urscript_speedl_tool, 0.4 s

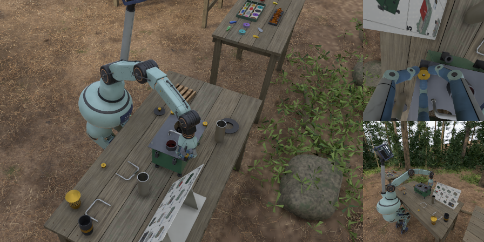R 90 1383 1116, 1 100 0, -75 1 66, 21, tips 0 -18 146, 16 10 146, -17 10 147. Base. Camera 1575, 3 71 70, 100 -5 0

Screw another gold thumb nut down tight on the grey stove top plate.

speedl(in_tool([0.000, 0.000, -0.003, 0.00, 0.00, 0.00]), a=5)
rq_move(213)
set_thumb([0.000, -0.026, 0.010])
set_index([0.037, 0.016, 0.016])
set_middle([-0.035, 0.024, 0.016])
set_base([0.000, 0.000, 0.000])
